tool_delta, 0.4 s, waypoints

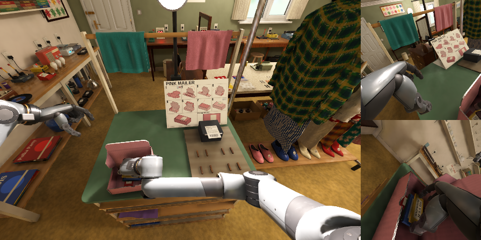R -224 605 291, -10 94 32, -98 -15 13, 46, tips 16 4 124, 27 89 125, 6 45 64, -14 43 56. L -386 380 377, 36 93 7, -17 14 -98, 40, tips 17 -7 124, 27 -85 125, 6 -44 75, -13 -40 67. Base. Head -6 43. Camera 1453, 0 68 73, 100 0 0

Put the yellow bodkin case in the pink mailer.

R500500500500500500503t500498500i500502500m500500500r500500500 L500500500500500500499t501500500i500499500m500500500r500500500 B500500500 E501500
